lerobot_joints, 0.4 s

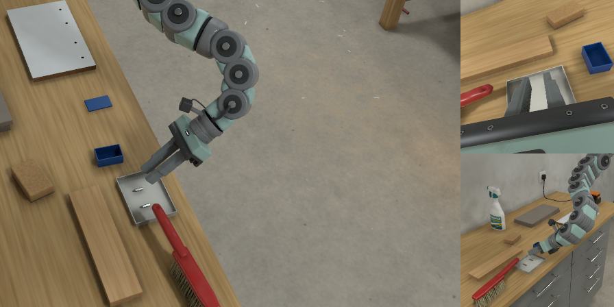R joints -68 2 30 15 20 -38 129, 554 -98 72, 2 -79 -62, -100 3 -6, 24. Torso joints 534. Base. Camera 1492 -469 1294, -57 35 -75, 41 90 10
{"j1.pos": -68.1, "j2.pos": 2.1, "j3.pos": 29.9, "j4.pos": 14.8, "j5.pos": 19.7, "j6.pos": -37.9, "j7.pos": 129.5, "grip.pos": 22, "t1.pos": 534.4, "forward.pos": 0.0, "left.pos": 0.0, "turn_left.pos": 0.0}

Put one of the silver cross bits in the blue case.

{"j1.pos": -74.9, "j2.pos": 2.8, "j3.pos": 28.9, "j4.pos": 11.7, "j5.pos": 17.8, "j6.pos": -36.6, "j7.pos": 126.9, "grip.pos": 21, "t1.pos": 534.9, "forward.pos": 0.0, "left.pos": 0.0, "turn_left.pos": 0.0}
